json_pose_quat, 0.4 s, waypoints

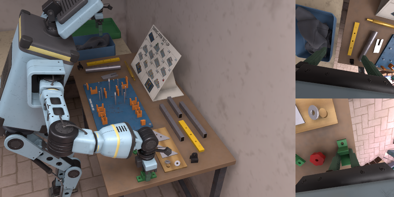R 374 -599 15, 0 0 -100, 2 -100 0, 26. L 402 447 210, -1 0 -100, -1 -100 0, 110. Base. Camera 92 -1390 1036, 27 76 -60, 95 -32 2
{"right": {"position": [0.374, -0.599, 0.015], "rotation": [0.002, 1.000, 0.008, 0.002], "gripper": 0.026}, "left": {"position": [0.402, 0.447, 0.210], "rotation": [0.000, -1.000, 0.007, 0.004], "gripper": 0.110}, "base": [0.000, 0.000, 0.000]}

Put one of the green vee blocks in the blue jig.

{"right": {"position": [0.374, -0.586, 0.128], "rotation": [0.003, 1.000, 0.021, 0.003], "gripper": 0.000}}
